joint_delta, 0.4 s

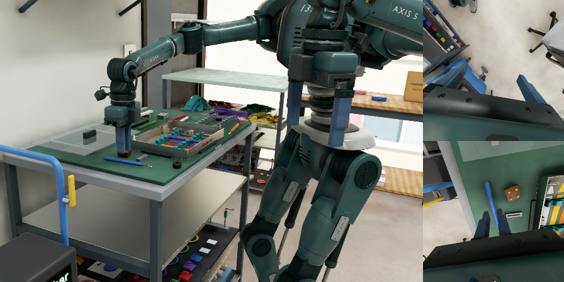R joints 81 3 -101 44 -88 76 80, 589 -50 899, 0 -1 -100, -62 -78 0, 18. L joints 18 86 -3 105 90 -105 16, 360 478 1089, 0 0 -100, 0 100 0, 110. Torso joints 458. Base. Camera 725 993 1251, -34 -89 -30, -94 34 4

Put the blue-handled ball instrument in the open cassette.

R476483495465494481486500 L499501501500500501500500 B500500500
